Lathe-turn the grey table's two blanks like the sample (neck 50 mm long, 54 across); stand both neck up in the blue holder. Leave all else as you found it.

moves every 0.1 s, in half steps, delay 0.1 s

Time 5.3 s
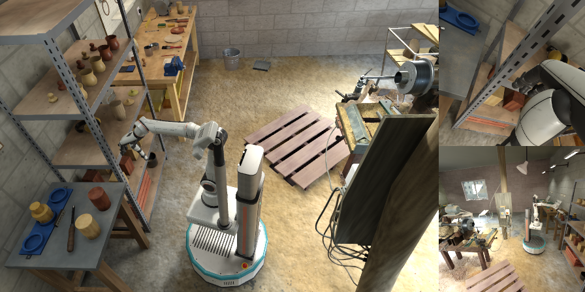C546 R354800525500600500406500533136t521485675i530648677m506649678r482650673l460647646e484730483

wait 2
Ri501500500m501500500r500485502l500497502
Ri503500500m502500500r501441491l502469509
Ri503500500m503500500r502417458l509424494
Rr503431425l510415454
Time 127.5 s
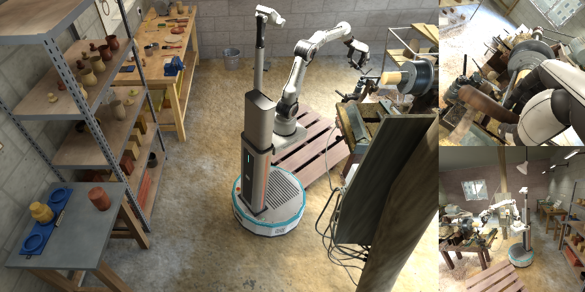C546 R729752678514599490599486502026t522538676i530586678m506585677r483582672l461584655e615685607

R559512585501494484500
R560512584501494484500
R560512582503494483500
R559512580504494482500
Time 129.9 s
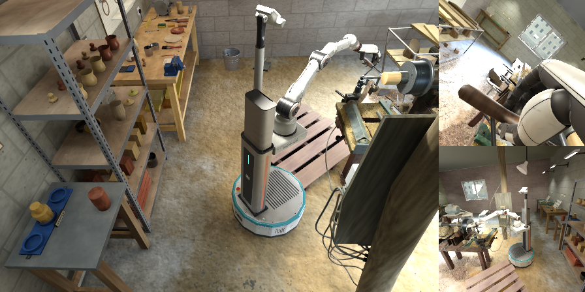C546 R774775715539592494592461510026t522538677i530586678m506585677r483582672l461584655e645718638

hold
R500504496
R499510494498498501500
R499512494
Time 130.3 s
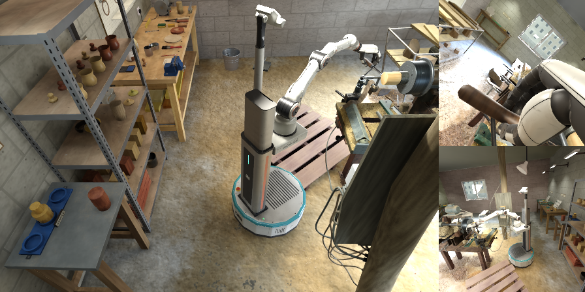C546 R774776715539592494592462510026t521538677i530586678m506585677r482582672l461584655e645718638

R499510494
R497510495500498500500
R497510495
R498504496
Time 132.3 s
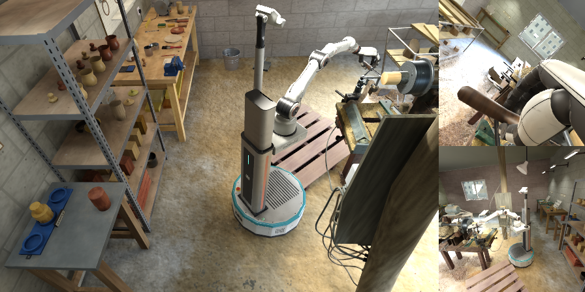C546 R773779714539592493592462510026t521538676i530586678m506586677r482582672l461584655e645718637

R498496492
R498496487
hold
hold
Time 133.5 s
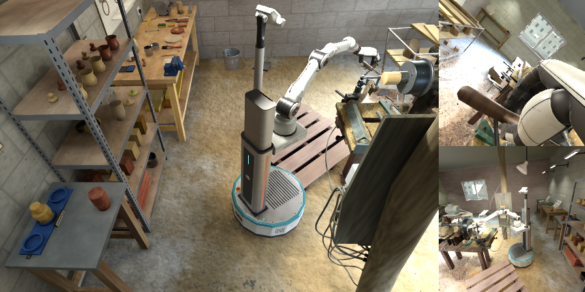C546 R773779713539592493592462510026t521538676i530586678m506586677r482582672l461584655e644717637

R501494488502502499500
hold
hold
hold
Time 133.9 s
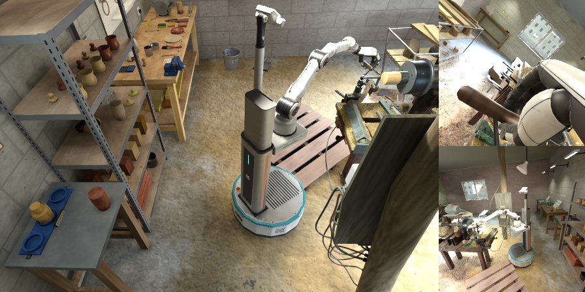C546 R773779714539592494592462509026t521538676i530586678m506586677r482582672l461584655e644716637

hold
R501498488
hold
hold
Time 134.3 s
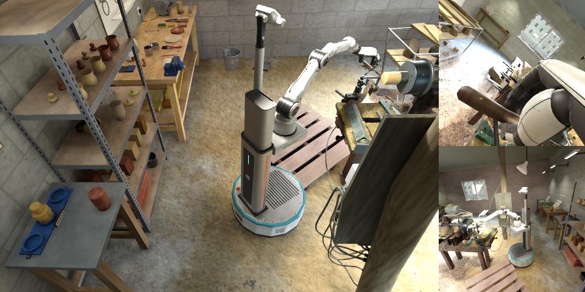C546 R773779713539592494592462509026t522538676i530586678m506586677r482582672l461584655e644716637

hold
hold
hold
hold
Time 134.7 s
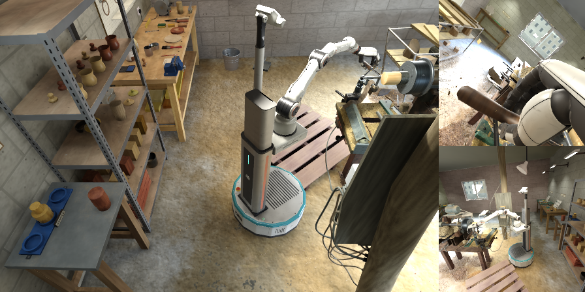C546 R773779713539592494592462509026t522538676i530586678m506586677r482582672l461584655e644716637

R501498488
hold
hold
hold
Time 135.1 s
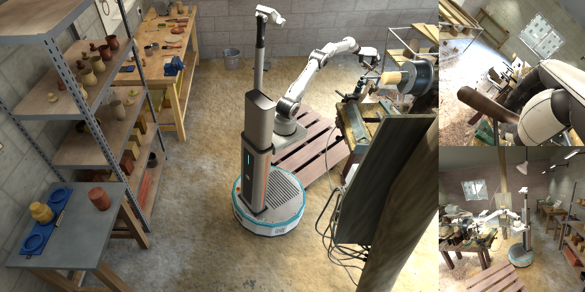C546 R773779713539592494592461509026t521538676i530586678m506586677r482582672l461584655e644716636

hold
hold
R501498488
hold
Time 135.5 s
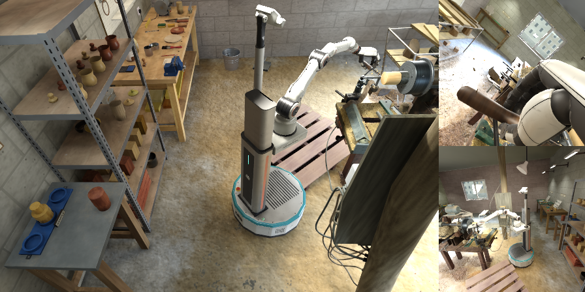C546 R773779713539592494592461509026t521538676i530586678m506586677r482582672l461584655e644716636

hold
hold
hold
R501498488498502501500
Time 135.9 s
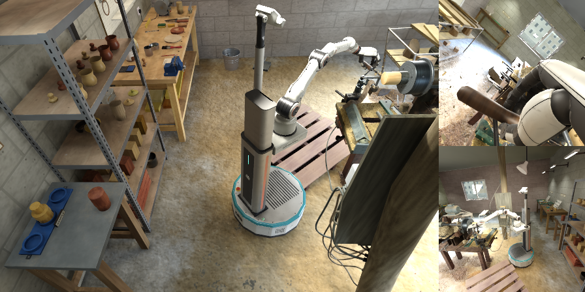C546 R773779713539592494592461509026t521538676i530586678m506586677r482582672l461584655e644716636

hold
hold
hold
R501496488
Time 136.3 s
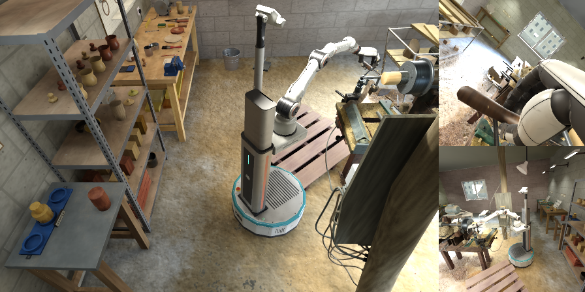C546 R773779713539592493592462509026t521538676i530586678m506586677r482582673l461584655e644717637

hold
hold
hold
Ri500487496r500495498
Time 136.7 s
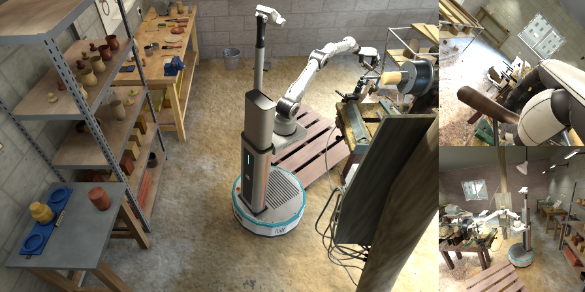C546 R773779713539592493592462509026t521538676i530586678m506586677r482582673l461584655e644717637

hold
R501496488
hold
R501496488
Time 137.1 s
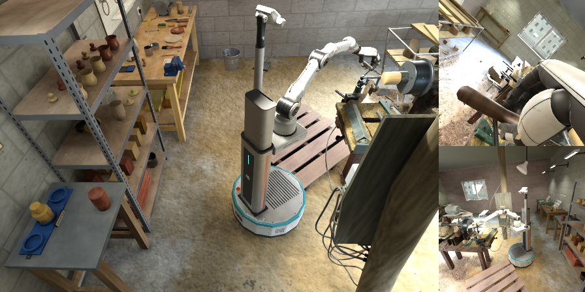C546 R773779713539592493592462509026t522538677i531586678m507586677r482582672l461584655e644717637

hold
hold
hold
hold
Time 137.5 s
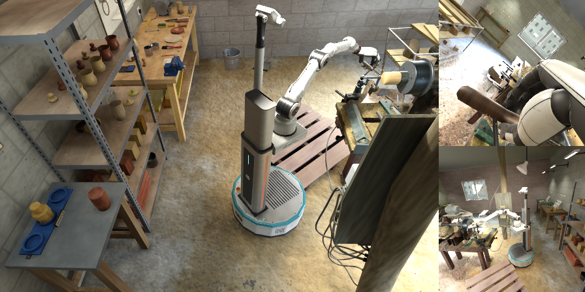C546 R773779713539592493592462509026t522538677i531586678m507586677r482582672l461584655e644717637

hold
hold
hold
hold
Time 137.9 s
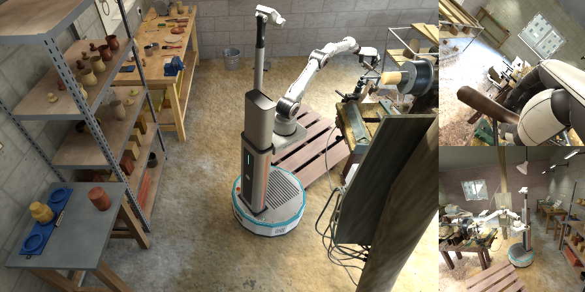C546 R773779713539592493592462509026t522538677i531586678m507586677r482582672l461584655e644717637

hold
R501496488
hold
hold
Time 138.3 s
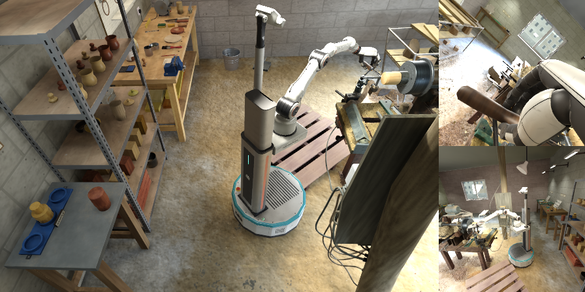C546 R773779713539592493592462509026t522538677i531586678m507586677r482582672l461584655e644717637

hold
hold
hold
R501498488
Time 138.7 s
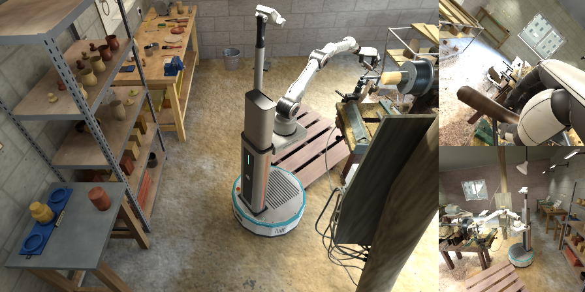C546 R773779713539592493592462509026t522538677i531586678m507586677r482582672l461584655e644717636

hold
hold
hold
hold
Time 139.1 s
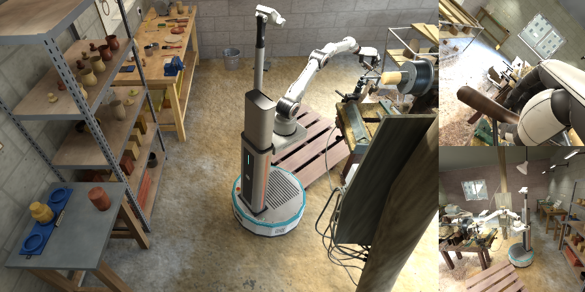C546 R773779713539592493592462509026t522538677i531586678m507586677r482582672l461584655e644717636

hold
hold
hold
hold
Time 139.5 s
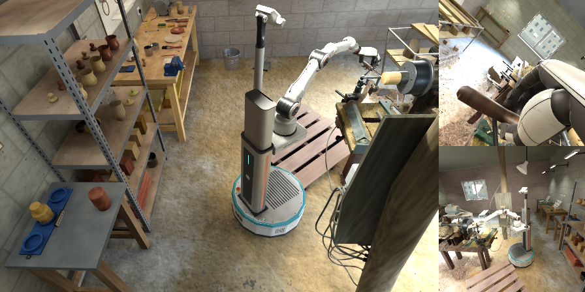C546 R773779713539592493592462509026t522538677i531586678m507586677r482582672l461584655e644717636

hold
hold
hold
R501496488
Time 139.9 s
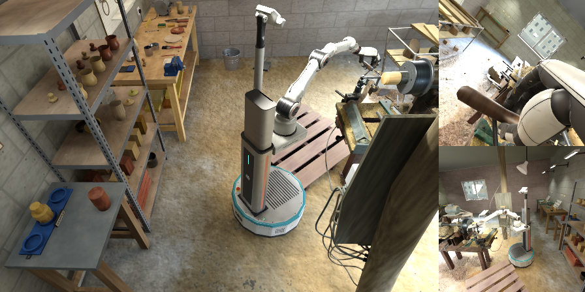C546 R773779713539592493592462509026t522538677i531586678m507586677r482582672l461584655e644717636

hold
hold
hold
hold
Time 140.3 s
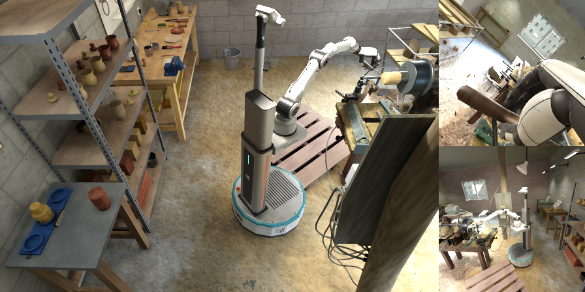C546 R773779713539592493592462509026t522538677i531586678m507586677r482582672l461584655e644716636

hold
R501498488
hold
hold
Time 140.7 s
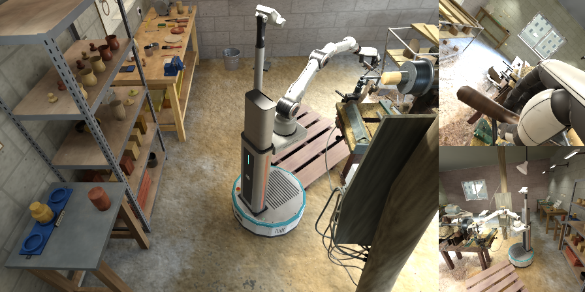C546 R773779713539592493592462509026t522538677i531586678m507586677r482582672l461584655e644716636

hold
hold
hold
hold
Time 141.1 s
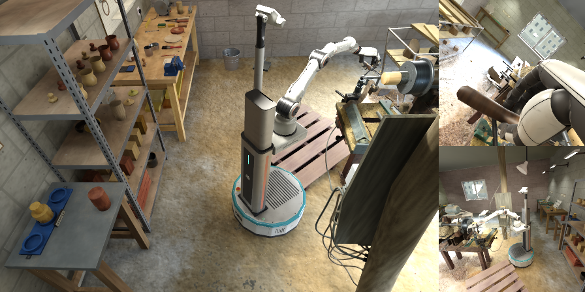C546 R773779713539592493592462509026t522538677i531586678m507586677r482582672l461584655e644716636

hold
hold
hold
hold
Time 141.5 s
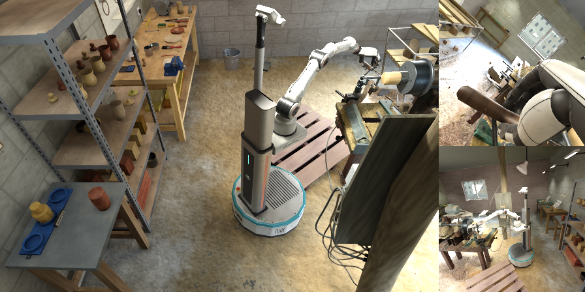C546 R773779712539592493592462509026t522538677i531586678m507586677r482582672l461584655e644716636

R501498488
Rt496527492i498486495m499491496r501495498
hold
hold
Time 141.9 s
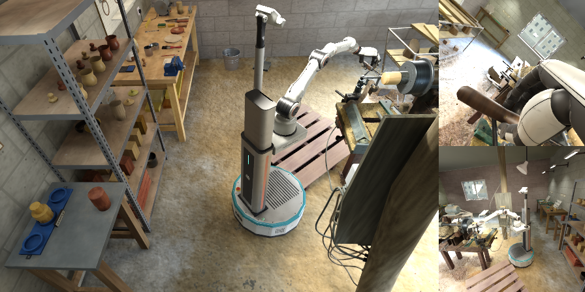C546 R773779712539592493592462509026t522538677i531586678m506586677r482582672l461584655e644716636

hold
hold
hold
hold
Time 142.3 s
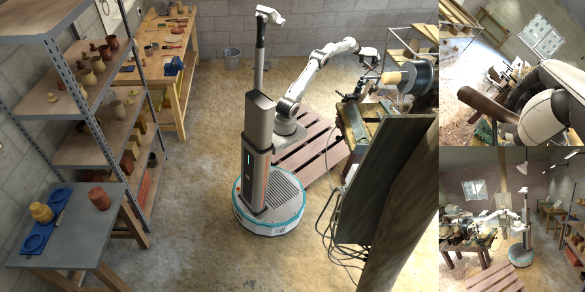C546 R773779712539592493592462509026t521538676i530586678m505586677r482582672l461584655e644716636

hold
hold
hold
hold
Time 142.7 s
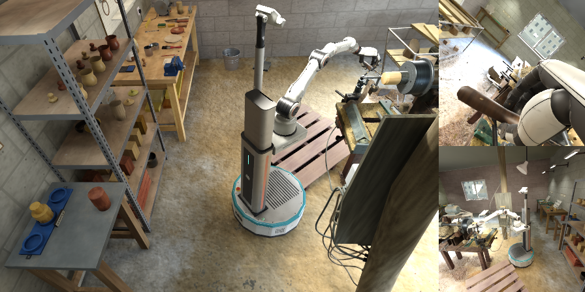C546 R773779712539592493592462509026t521538676i530586678m505586677r482582672l461584655e644716636

hold
hold
hold
hold
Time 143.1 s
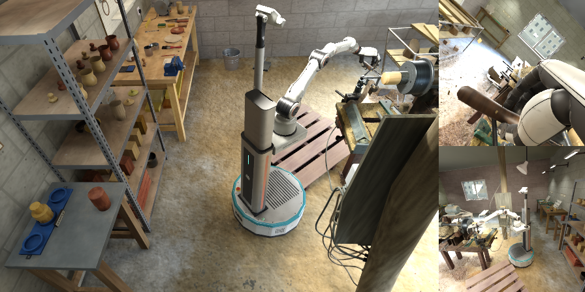C546 R773779712539592493592462509026t521538676i530586678m505586677r482582672l461584655e644716636

hold
hold
hold
R500496487
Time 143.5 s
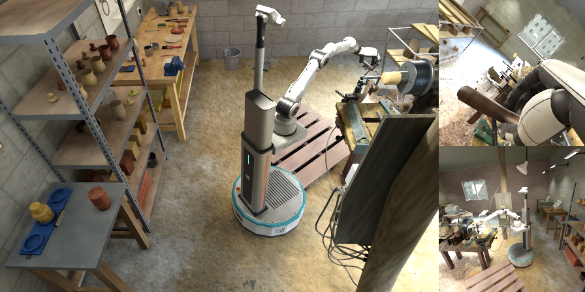C546 R773779712539592493592462509026t521538676i530586678m505586677r482582672l461584655e644716636

hold
hold
hold
hold
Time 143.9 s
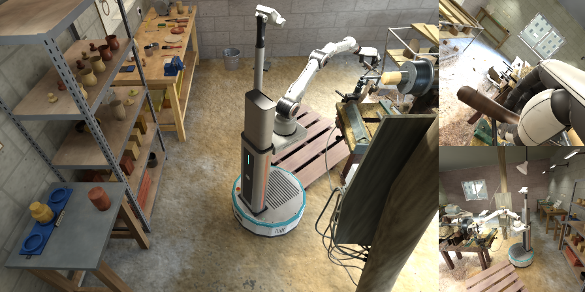C546 R773779712539592493592462509026t521538676i530586678m505586677r482582672l461584655e644716636

hold
hold
hold
hold
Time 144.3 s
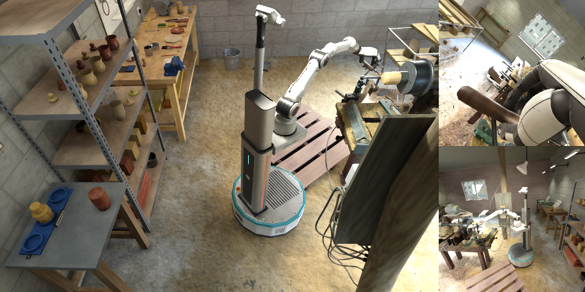C546 R773779712539592493592462509026t521538676i530586678m505586677r482582672l461584655e644716636

hold
hold
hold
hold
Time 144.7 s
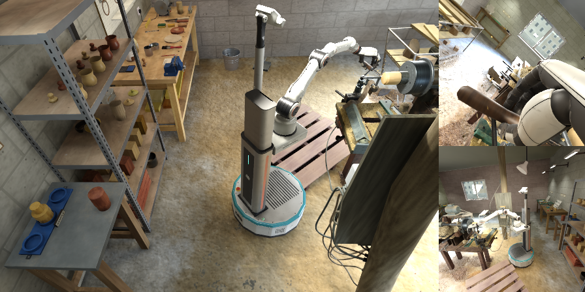C546 R773779712539592493592462509026t521538676i530586678m505586677r482582672l461584655e644716636

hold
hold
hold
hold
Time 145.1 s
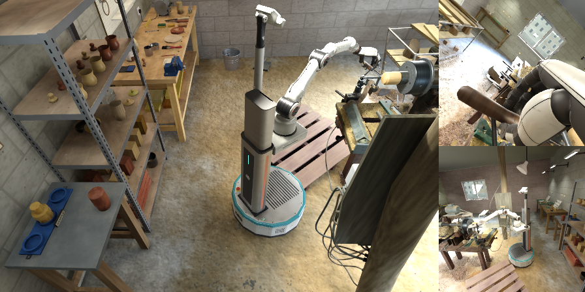C546 R773779712539592493592462509026t521538676i530586678m505586677r482582672l461584655e644716636

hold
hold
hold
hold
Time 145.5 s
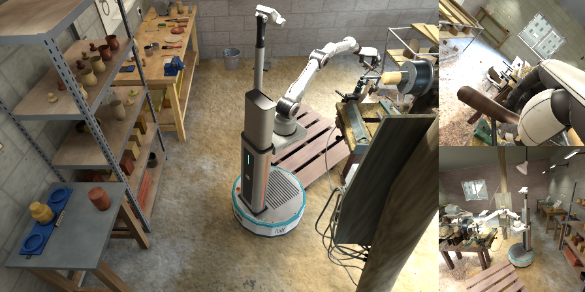C546 R773779712539592493592462509026t521538676i530586678m505586677r482582672l461584655e644716636

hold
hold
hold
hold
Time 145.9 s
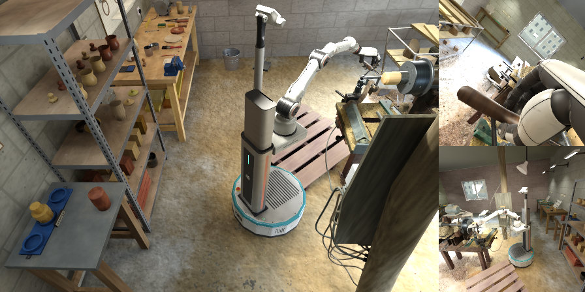C546 R773779712539592493592462509026t521538676i530586678m505586677r482582672l461584655e644716636

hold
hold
Rt495527492m501491496r501495498
hold
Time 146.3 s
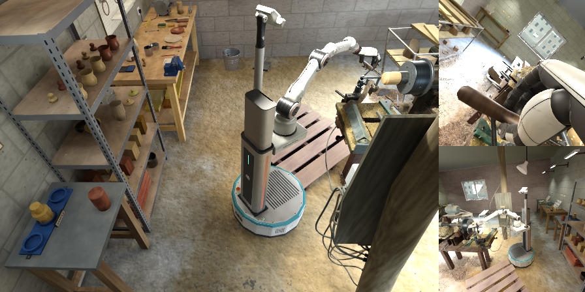C546 R773779712539592493592462509026t521538676i530586678m505586677r482582672l461584655e644716636

hold
hold
R499500489
hold
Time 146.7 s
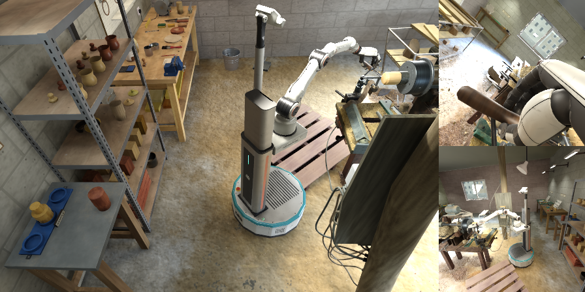C546 R773779712539592493592462509026t521538677i530586678m506586677r482582672l461584655e644716636

hold
R502496490500502500500
hold
hold
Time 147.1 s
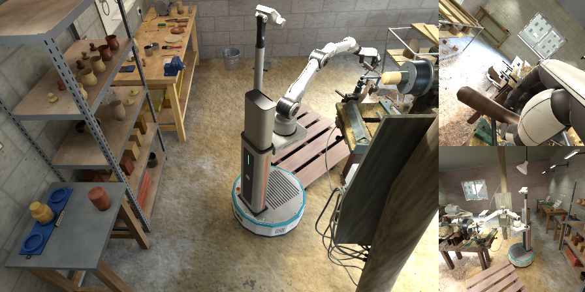C546 R773779712539592493592462509026t521538677i530586678m506586677r482582672l461584655e644716636

R499498489
hold
hold
hold
